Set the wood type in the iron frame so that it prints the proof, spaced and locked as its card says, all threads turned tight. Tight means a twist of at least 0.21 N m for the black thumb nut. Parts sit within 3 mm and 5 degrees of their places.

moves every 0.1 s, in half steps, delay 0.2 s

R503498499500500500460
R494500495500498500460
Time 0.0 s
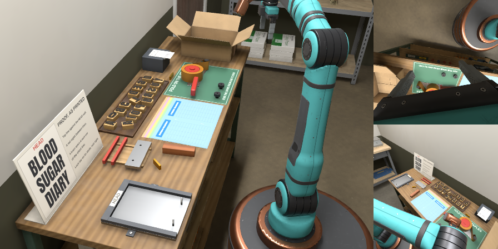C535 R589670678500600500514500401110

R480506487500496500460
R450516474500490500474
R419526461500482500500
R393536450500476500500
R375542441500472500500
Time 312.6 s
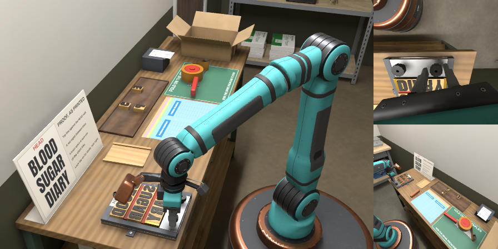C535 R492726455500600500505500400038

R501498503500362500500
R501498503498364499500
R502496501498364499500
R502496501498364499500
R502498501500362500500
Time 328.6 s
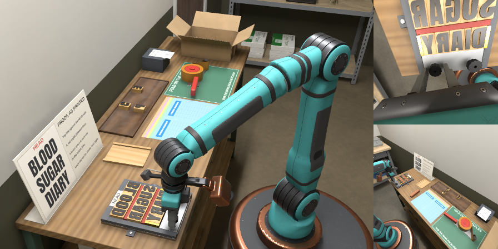C535 R492726455500600500506500600038

hold
hold
R501496503500502500480
hold
hold
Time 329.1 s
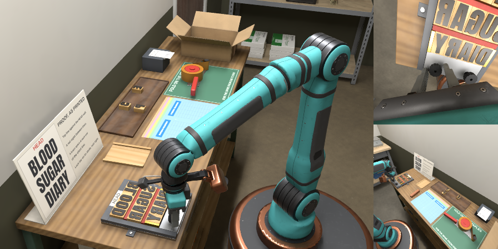C535 R493726455500600500477500597038

hold
hold
R501498503500530500500
R501498503500574500500
R501498503500616500500
R501498503500636500500
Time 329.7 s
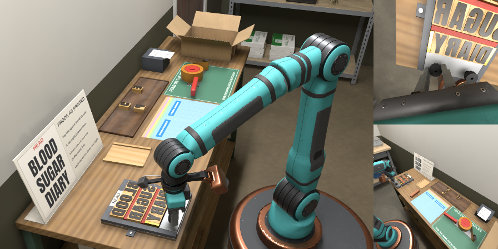C535 R493726455500600500485500599028

R501498503500642500500
R501498503500642500500
R501498503500642500500
R500498504500642500500
R502498505502642501500
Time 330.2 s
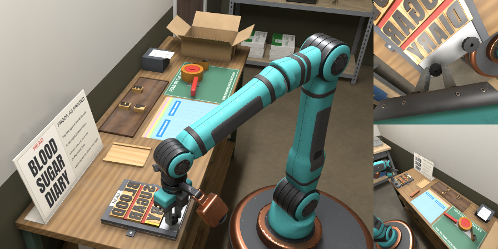C535 R493726455500600500574500567028

R502498505502642501500
R502498505502642501500
R503498504502644501500
R503498504502644501500
R503498504502644501500
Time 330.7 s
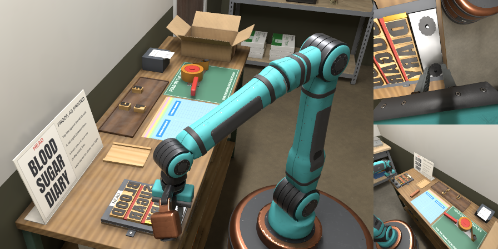C535 R492726455500600500595500470028

R503498504502642501500
R503498504502642501500
R503498504502642501500
R503498504502642501500
R503498504502642501500
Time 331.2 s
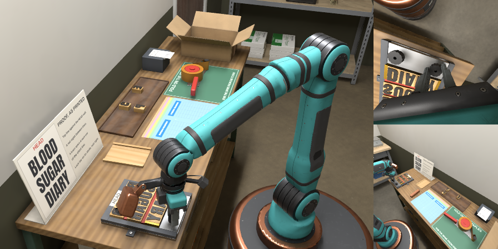C535 R492726455500600500521499402028

R503498504502642501500
R503498504502644501500
R503498504501644498500
R504498502501632498500
R504498502501612498500
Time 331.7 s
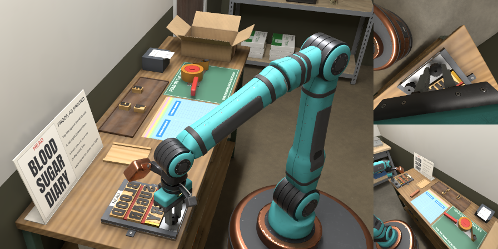C535 R492726455499600500426499433028

R504498502501596498500
R503498504500590500500
R503498504500590500500
R503498504500588500500
R502496501501570498500
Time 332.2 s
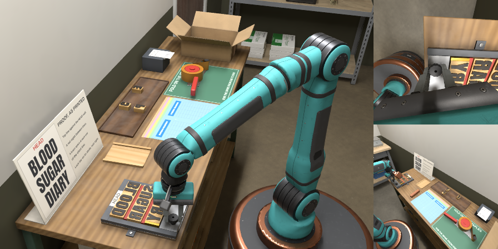C535 R492726455499600500400499506029

R502496501501542498500
hold
hold
hold
R501498503499516502500
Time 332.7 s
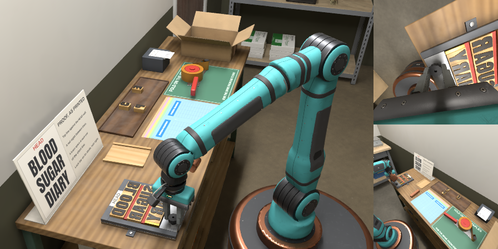C535 R492726455500600500409500542028

R502498501499532502500
R502498501500546500500
R502498501500546500500
R502498501500534500500
hold
hold
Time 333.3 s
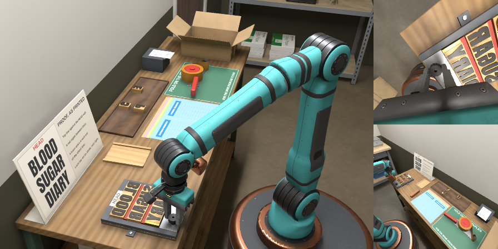C535 R493726455500600500420500560029

hold
R501498503500502500510
R501498503500502500509
hold
R502496501
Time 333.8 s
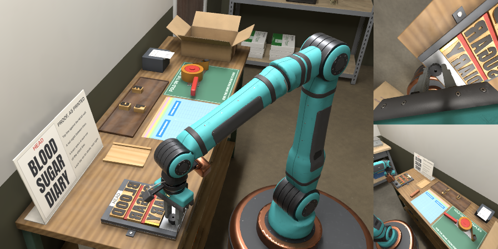C535 R493726455500600500424500565038

R502496501500494500500
R502496501500468500500
R502498501498444499480
R502498501498448499500
hold
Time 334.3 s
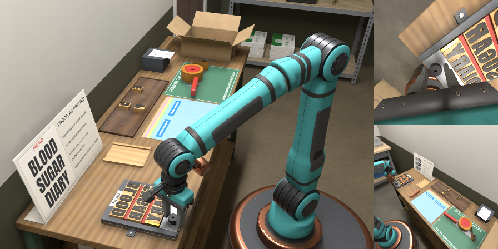C535 R493726455500600501419500559030

R502498501500490500500
hold
R502498501500502500500
R502498501500508500500
R502498501500512500500
R501498503500516500500
